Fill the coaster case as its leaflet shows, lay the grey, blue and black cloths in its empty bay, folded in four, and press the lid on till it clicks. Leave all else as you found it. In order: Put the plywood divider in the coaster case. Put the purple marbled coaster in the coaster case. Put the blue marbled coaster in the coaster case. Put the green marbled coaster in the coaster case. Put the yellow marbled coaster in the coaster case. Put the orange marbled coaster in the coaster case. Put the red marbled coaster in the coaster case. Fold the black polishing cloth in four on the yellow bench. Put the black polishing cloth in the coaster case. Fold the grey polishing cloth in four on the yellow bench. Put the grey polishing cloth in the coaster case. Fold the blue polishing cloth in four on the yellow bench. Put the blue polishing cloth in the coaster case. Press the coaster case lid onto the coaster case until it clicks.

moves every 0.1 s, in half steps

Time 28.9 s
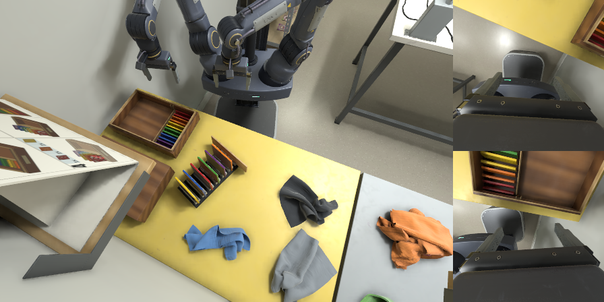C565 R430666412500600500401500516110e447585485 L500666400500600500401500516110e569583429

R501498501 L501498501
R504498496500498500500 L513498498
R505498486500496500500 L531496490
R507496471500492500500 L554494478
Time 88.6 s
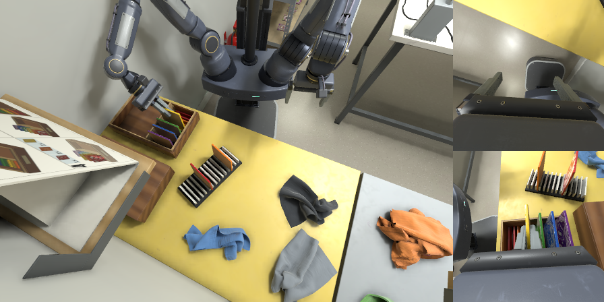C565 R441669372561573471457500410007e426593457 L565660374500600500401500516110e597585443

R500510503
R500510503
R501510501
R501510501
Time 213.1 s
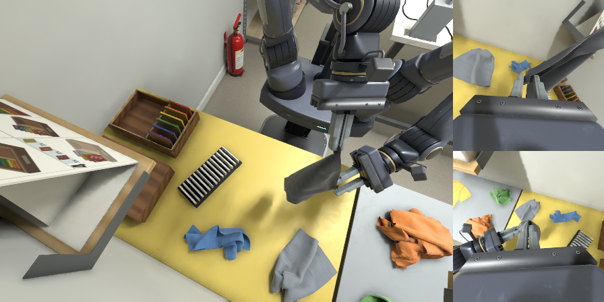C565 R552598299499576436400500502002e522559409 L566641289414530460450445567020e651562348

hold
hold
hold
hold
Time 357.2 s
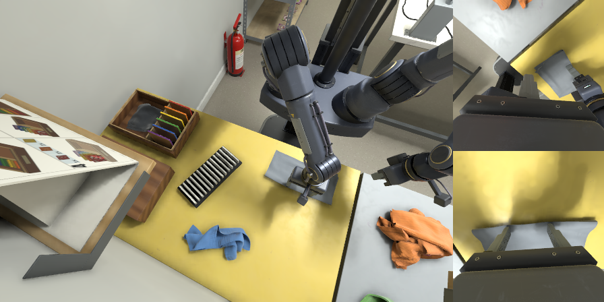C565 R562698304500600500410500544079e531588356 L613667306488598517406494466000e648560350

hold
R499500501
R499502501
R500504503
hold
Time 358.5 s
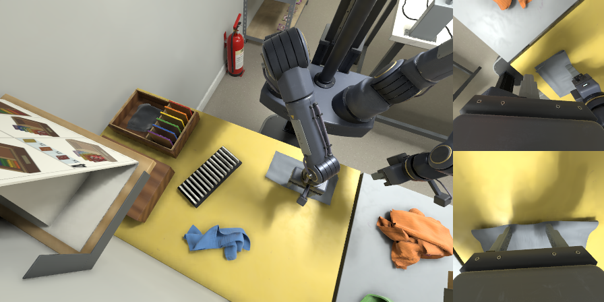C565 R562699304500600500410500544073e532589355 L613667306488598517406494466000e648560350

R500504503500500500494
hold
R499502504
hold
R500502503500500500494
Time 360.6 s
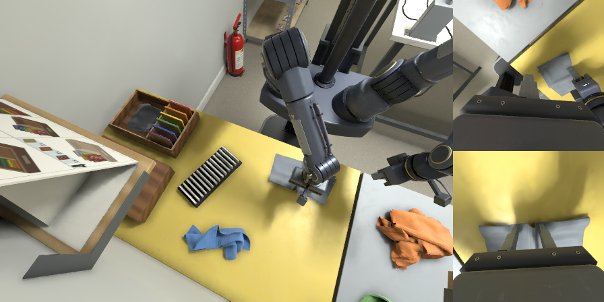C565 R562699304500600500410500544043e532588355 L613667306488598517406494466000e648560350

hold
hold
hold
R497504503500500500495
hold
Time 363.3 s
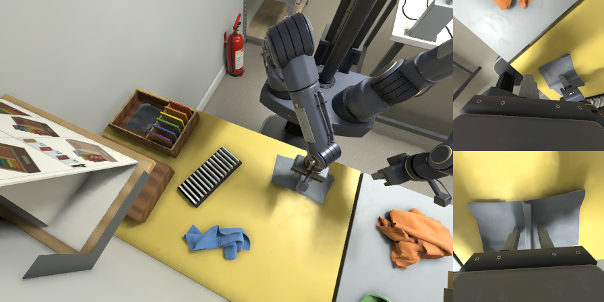C565 R565699315500600501411499545038e533583359 L613667306488598517406494466000e648560350

R499500501
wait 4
R500498503499502499490
R500498503499502499490
R499498501500500500490
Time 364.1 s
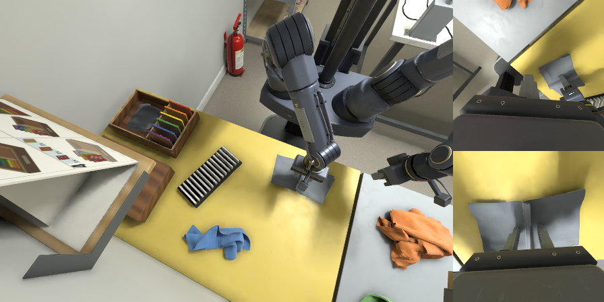C565 R565699315500600500411500546037e533583359 L613667306488598517406494466000e648560350

hold
hold
R500500503
R500500503500500500493
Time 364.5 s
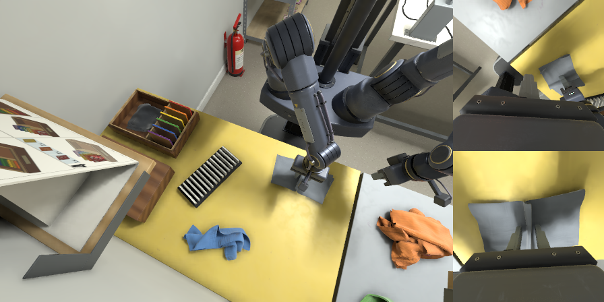C565 R565699315500600501411500545028e533583359 L613667306488598517406494466000e648560350

hold
hold
hold
R499498501500500500492
hold
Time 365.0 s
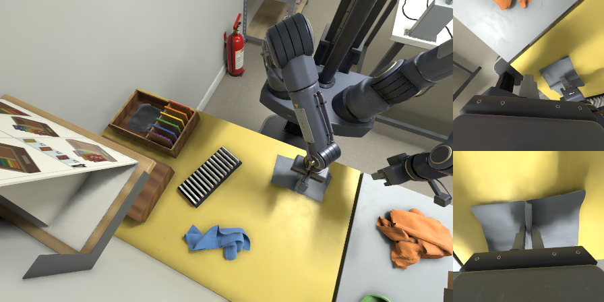C565 R564699315500600501411500545013e533583359 L613667306488598517406494466000e648560350

hold
hold
R500500503499500501494
R500500503499500501494
R500502503500500500500
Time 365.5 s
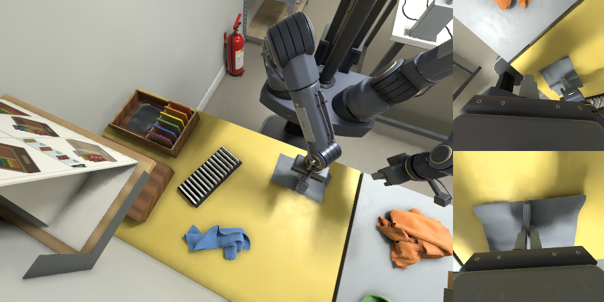C565 R565698315500600500411499545007e534583359 L613667306488598517406494466000e648560350

hold
hold
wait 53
R500494503501500499500
R500484503
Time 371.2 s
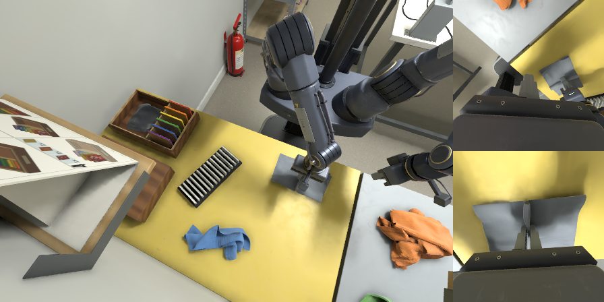C565 R565698315500600501411500545007e533583359 L613667306488598517406494466000e648560350

R499474501503500497500
R499466501505500497500
R501460501507500495500
R501458501507500495500
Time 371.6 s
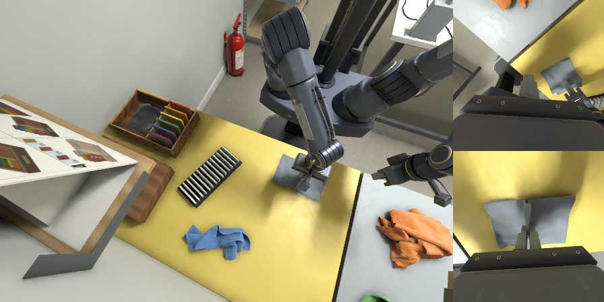C565 R565693315502600504411500546005e531581362 L613667306488598517406494466000e648560350

R499460501508500497500
R499460501510500495500
R500460503510500495500
R500460503510500495500
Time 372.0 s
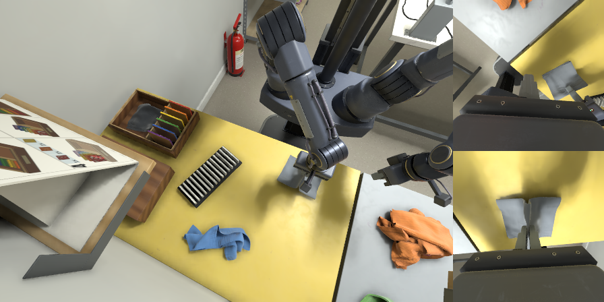C565 R565685315505599510411500546005e528580364 L613667306488598517406494466000e648560350

R500460503510500495500
R499462501510500495500
R499460501510500495500
R497460503511500494500
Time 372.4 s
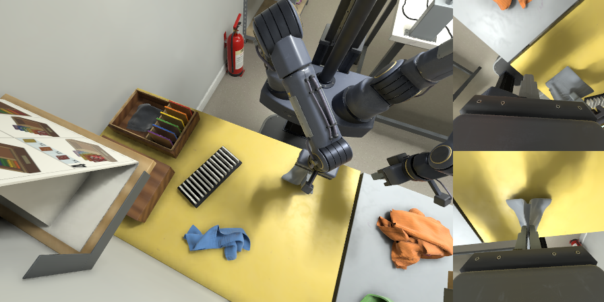C565 R565676315509598517411500546005e526579365 L613667306488598517406494466000e648560350

R497460503511500494500
R496460502511500494500
R496460502511500494500
R496462502511500494500
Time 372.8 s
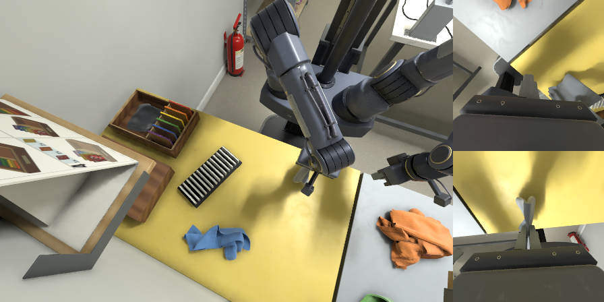C565 R564667315513596525411500546005e525580365 L613667306488598517406494466000e648560350

R497468503510500495500
R497476503508500497500
hold
hold
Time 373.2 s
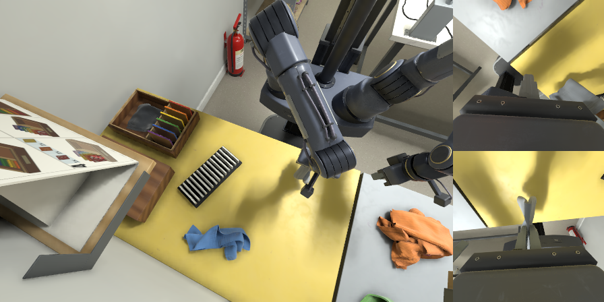C565 R563662315516594530411500546005e524580365 L613667306488598517406494466000e648560350

R500498503
R500498503
hold
hold
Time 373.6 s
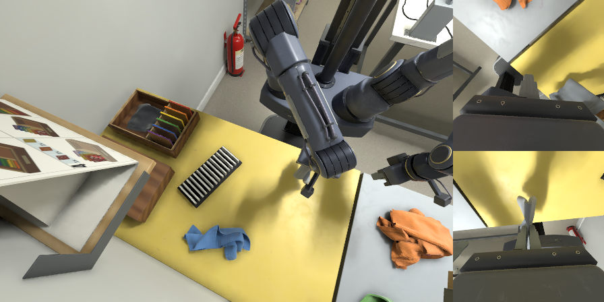C565 R563662315516594531411500546005e524580365 L613667306488598517406494466000e648560350

hold
hold
hold
hold
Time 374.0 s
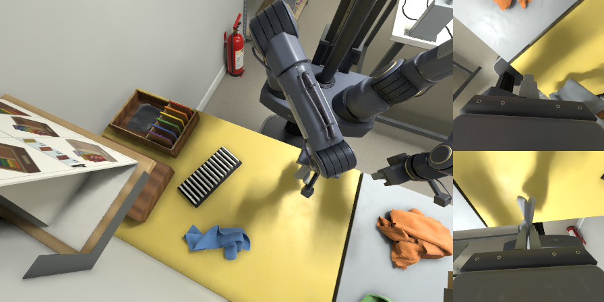C565 R563662315516594530411500546005e524580365 L613667306488598517406494466000e648560350

hold
hold
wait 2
R485492508500494500500e488500505
R467484513499488501500e478496513
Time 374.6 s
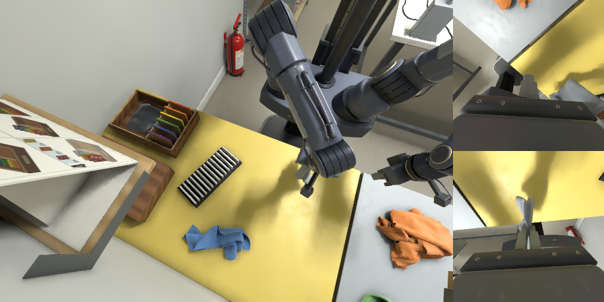C565 R562662316515594531410500543005e524580365 L613667306488598517406494466000e648560350

R445476520497480500500e473488524
R432470525497474500500e472484531
R425466527499470501500
R425464527499470501500
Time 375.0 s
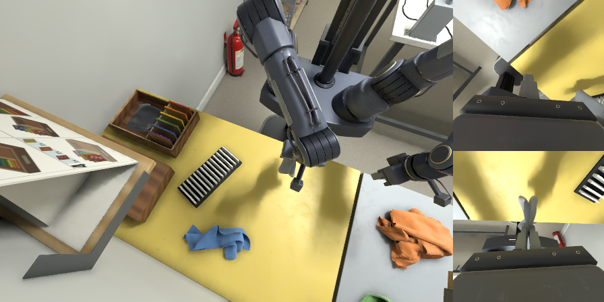C565 R548656320509595531403500526005e518577371 L613667306488598517406494466000e648560350

R425466527500470500500
R424466529499470501500
R425466527499470501500
R424466526497470500500
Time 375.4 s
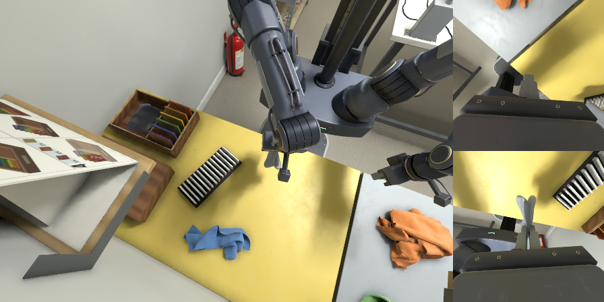C565 R534650325502595531400500508005e513573379 L613667306488598517406494466000e648560350

R424470526497472500500
R424474526499472501500
R421480526497472503500
R421490523497474503500
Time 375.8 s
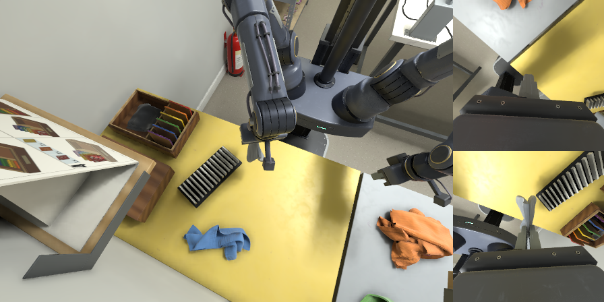C565 R516644330495596529401499485005e509571388 L613667306488598517406494466000e648560350

R417492525496476504500
R418494523496476504500
R418494523496476504500
R418494523497476503500
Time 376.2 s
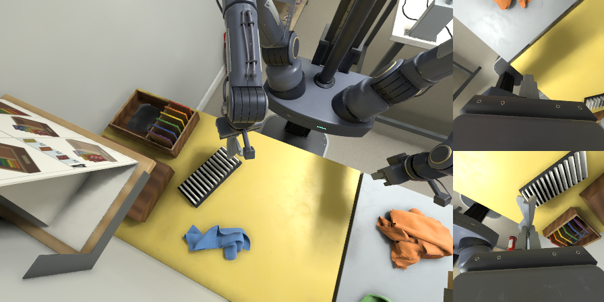C565 R499643335488596525405496468005e505569395 L613667306488598517406494466000e648560350

R418494523496476502500
R421494523495476503500
R419492525496476504500
R422492522496476504500
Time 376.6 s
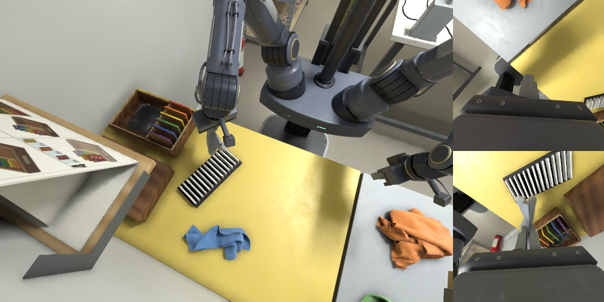C565 R482642339482596520412494453005e503568402 L613667306488598517406494466000e648560350

R419492522496476504500e485502529
R419494522495476503500
R418494523495476503500
R419492522496476504500
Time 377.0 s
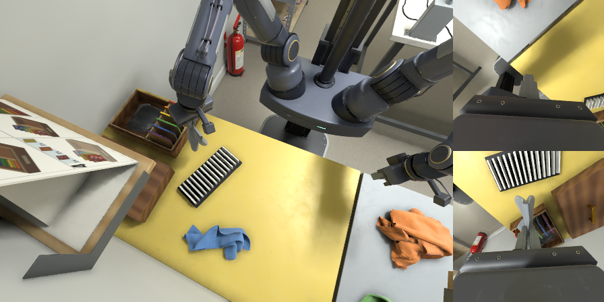C565 R467641343478597514420491440005e501569409 L612667306488598517406494466000e648560350

R421492523497474503500
R421492523497476503500
R421494523495478503500
R420496520495478503500
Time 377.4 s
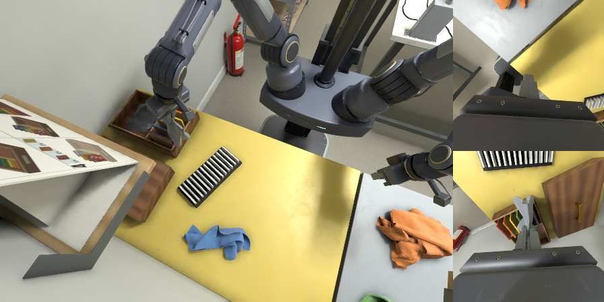C565 R448640348474596507433487427005e499569412 L612667306488598517406494466000e648560350

R419500519496482504500
R420504518497486503500
R419506516497488503500
R419506516497488503500
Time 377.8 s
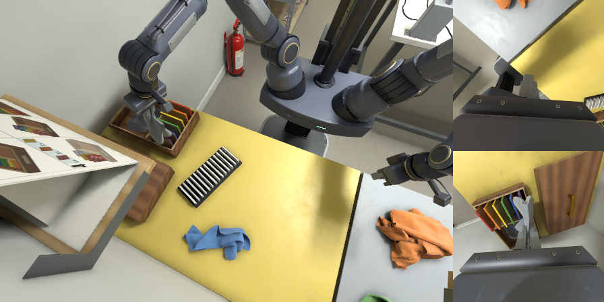C565 R431641351472596502441485420005e494572412 L612667306488598517406494466000e648560350

R420506518497488503500
R420506518497488503500
R422506516497490503500
R419506516497490503500
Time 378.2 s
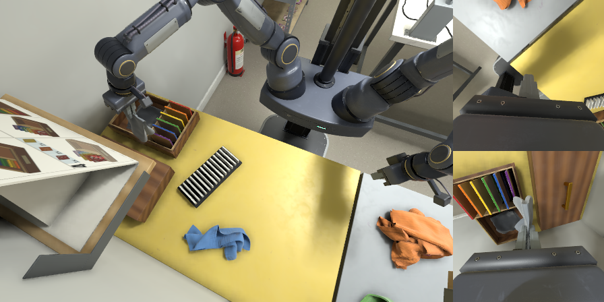C565 R417642354471596499447483417005e488578411 L612667306488598517406494466000e648560350

R419506516496488502500
R420506518496488502500
R422504516496488504500
R426508514496490504500
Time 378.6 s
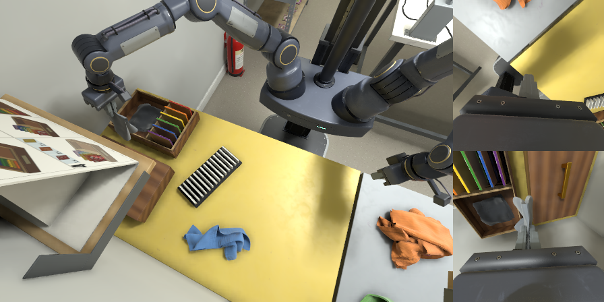C565 R399644357470595494455480413005e479588408 L612667306488598517406494466000e648560350

R448530510497492503500
R475554504497496503500
R492572501497498503500
R499576501495500503500e487514518
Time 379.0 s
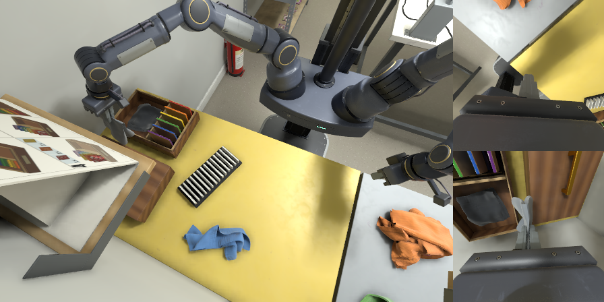C565 R392654358469595491458478412005e475595407 L612667306488598517406494466000e648560350

R503564500e488514516
R503542500
R503522500
R503506500
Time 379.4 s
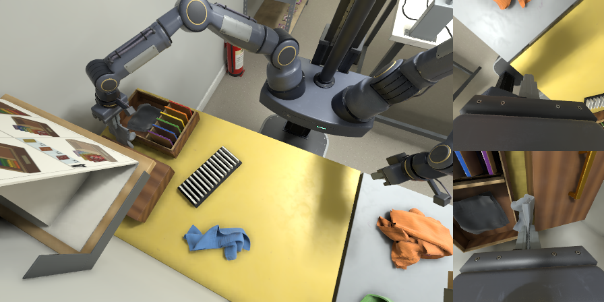C565 R391665358468594489458476412005e473597410 L612667306488598517406494466000e648560350

hold
hold
hold
R501498501
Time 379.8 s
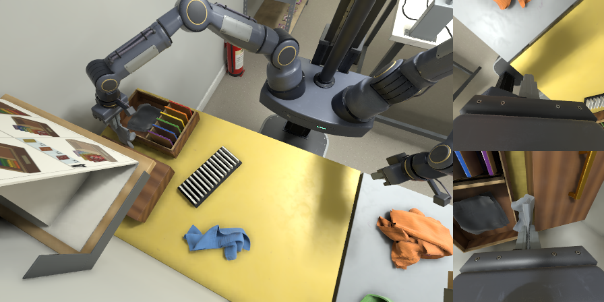C565 R392665358468594489458476412005e473597410 L612667306488598517406494466000e648560350

hold
hold
R504498501
hold
hold
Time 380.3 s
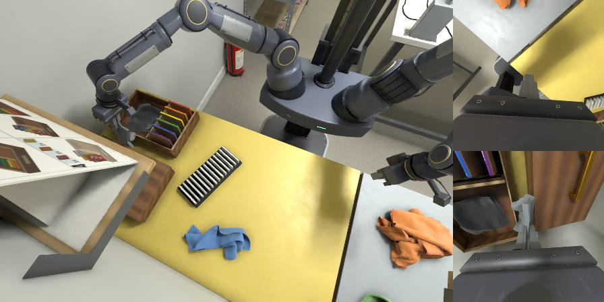C565 R392665358468594489458476412005e473597410 L612667306488598517406494466000e648560350

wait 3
R500496494496500502500
R496494486493500505500
R493492478489500506500
R491492474486500507500
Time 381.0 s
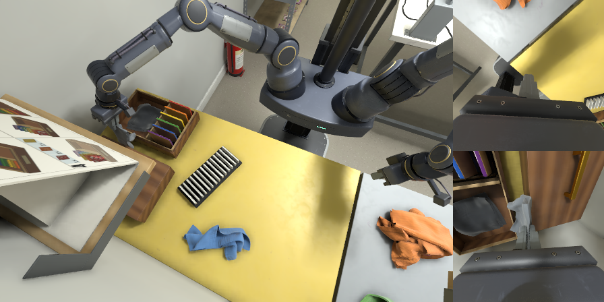C565 R391664355466593485459471413005e473597410 L612667306488598517406494466000e648560350

R490496475485500508500
R491500476486500507500
R496510489
R503520503496498499500
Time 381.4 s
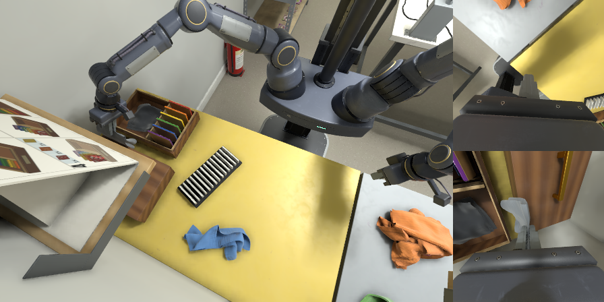C565 R389665350463590477460463416005e472598410 L612667306488598517406494466000e648560350

R508522515497498497500
R511518521
R511510521499498499500
R511506515
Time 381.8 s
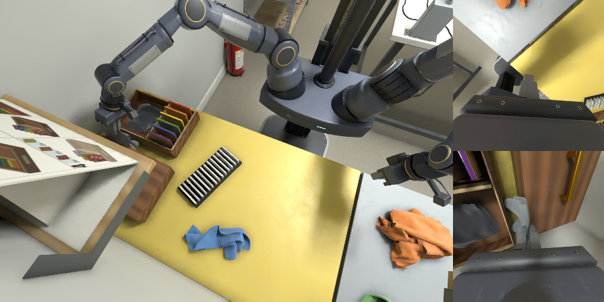C565 R390669354464590476461462416005e472597414 L612667306488598517406494466000e648560350

R506502508
hold
hold
hold
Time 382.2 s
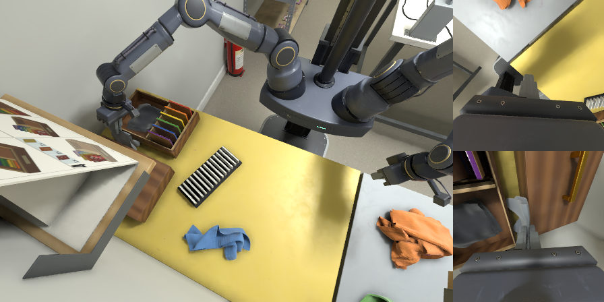C565 R391670355465590475461462416005e472597415 L612667306488598517406494466000e648560350

hold
hold
hold
hold
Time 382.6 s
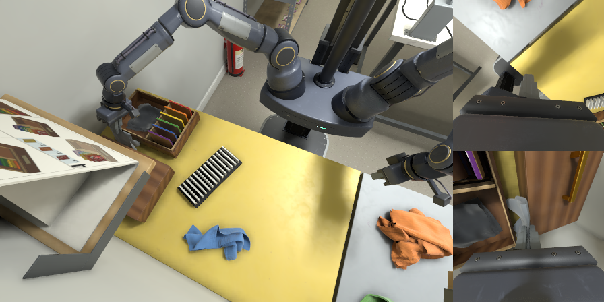C565 R391670355465590475461462416005e472597415 L612667306488598517406494466000e648560350

hold
hold
hold
R505498507
